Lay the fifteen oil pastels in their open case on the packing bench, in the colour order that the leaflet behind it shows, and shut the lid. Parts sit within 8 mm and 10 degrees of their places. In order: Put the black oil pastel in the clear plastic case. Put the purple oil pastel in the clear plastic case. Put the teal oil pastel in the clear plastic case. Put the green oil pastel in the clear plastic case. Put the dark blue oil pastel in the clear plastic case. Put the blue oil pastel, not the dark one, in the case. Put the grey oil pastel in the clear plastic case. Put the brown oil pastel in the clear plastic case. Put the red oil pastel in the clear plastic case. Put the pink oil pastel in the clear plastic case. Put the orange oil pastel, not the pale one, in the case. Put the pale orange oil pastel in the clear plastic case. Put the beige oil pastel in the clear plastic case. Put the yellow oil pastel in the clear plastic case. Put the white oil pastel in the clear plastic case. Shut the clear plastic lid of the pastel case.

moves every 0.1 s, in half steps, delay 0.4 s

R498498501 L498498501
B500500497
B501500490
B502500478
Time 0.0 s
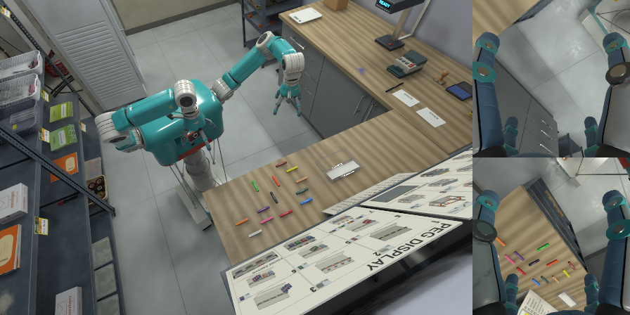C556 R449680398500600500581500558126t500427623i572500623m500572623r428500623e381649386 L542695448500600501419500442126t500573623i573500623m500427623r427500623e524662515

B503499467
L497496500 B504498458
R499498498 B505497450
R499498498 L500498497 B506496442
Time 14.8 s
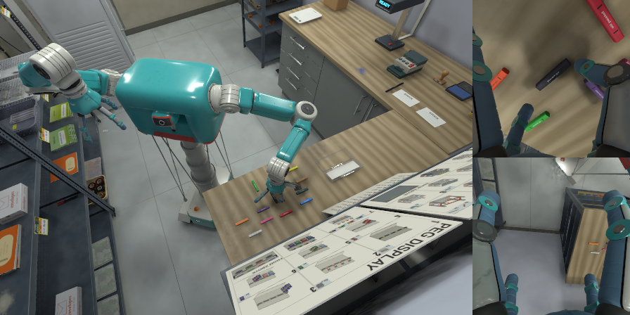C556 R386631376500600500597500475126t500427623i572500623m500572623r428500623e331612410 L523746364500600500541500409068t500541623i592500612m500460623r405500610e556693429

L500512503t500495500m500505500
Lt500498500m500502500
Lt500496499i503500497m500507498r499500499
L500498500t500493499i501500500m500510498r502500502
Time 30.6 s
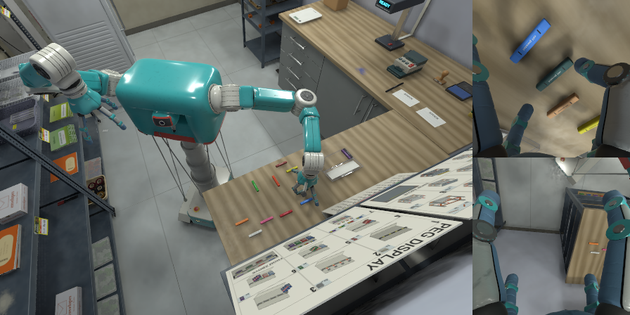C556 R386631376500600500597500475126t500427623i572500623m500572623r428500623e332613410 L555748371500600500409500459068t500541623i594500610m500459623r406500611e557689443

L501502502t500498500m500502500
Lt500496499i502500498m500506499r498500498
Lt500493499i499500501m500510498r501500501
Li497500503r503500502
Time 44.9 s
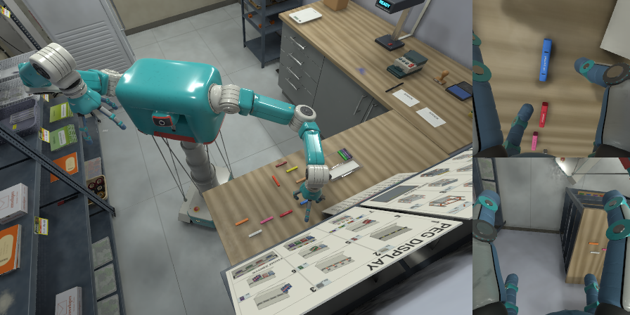C556 R386631376500600500597500475126t500427623i572500623m500572623r428500623e331612410 L553743348500600500599500486068t500541623i592500613m500459623r404500609e553696420

L510514421497474500500e447498414
L509504454497484500500e467492450
L506500479
hold
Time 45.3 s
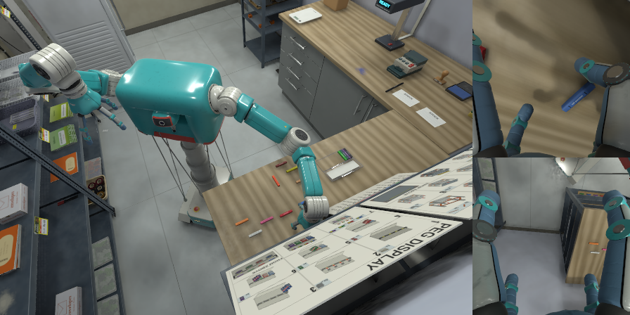C556 R386631375500600500597500475126t500427623i572500623m500572623r428500623e332613410 L552748321500600501598500517068t500541623i592500612m500459623r404500609e541699393

L501500502
hold
hold
hold
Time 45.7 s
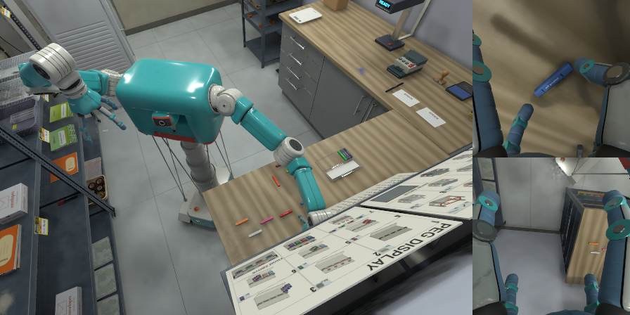C556 R386631376500600500597500475126t500427623i572500623m500572623r428500623e332613410 L553749315500600500597500524068t500541623i592500612m500459623r404500609e536697385

L501504502
L502512499
L500516500
L500516500t500496500m500504500
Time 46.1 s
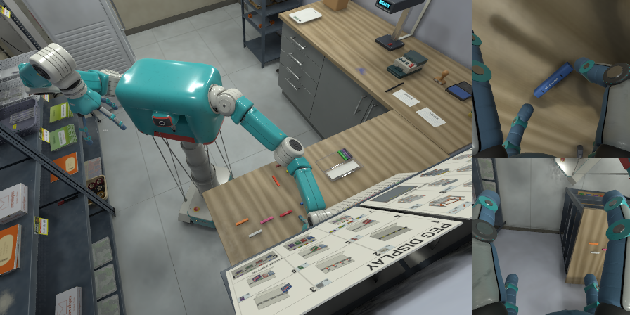C556 R386631375500600500597500475126t500427623i572500623m500572623r428500623e332613410 L553749315500600500597500524068t500541623i592500612m500459623r404500609e536697386

L501510502t500495500m500505500
L500504500t500495500m500505500
Lt500499500m500502500
Lt500495499i503500497m500507499r501500500
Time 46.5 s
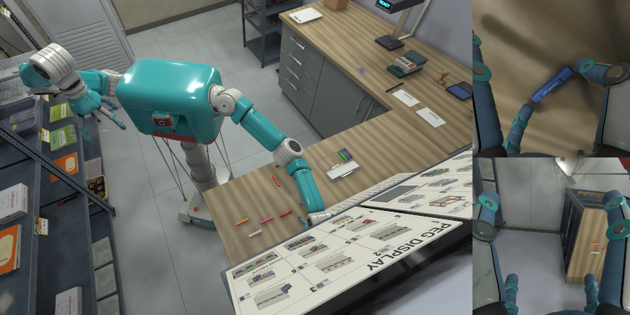C556 R386631375500600500597500475126t500427623i572500623m500572623r428500623e332613410 L553753315500600500597500524067t500541623i592500612m500460623r404500609e535698385

Lt500492498i500500499m500510498r503500503
Li498500502r505500504
L500494503i497500502m500509498r505500504
L500482503m500510498r504500503
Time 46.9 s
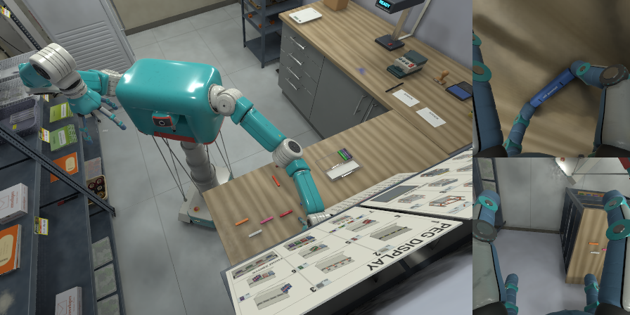C556 R386631376500600500597500475126t500427623i572500623m500572623r428500623e332613410 L553754315500600500597500524059t500536623i592500612m500464623r405500610e535699385

L501472507500502500500i498500501r504500503
L499476524500508500500i496500503
L497482549502516499500i495500503r503500502
L500466582500528497500
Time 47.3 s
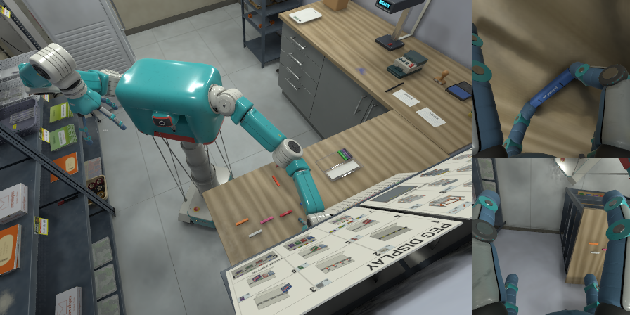C556 R386631375500600500597500475126t500427623i572500623m500572623r428500623e332613410 L553752315500600500597500524056t500535623i588500615m500465623r411500614e535698385

L506448609499536498500i499500501e568486615
L518456623499542498500i498500501r502500501e562480623
L532476624500544497500e548480624
L547490620502544499500i500500499r502500501
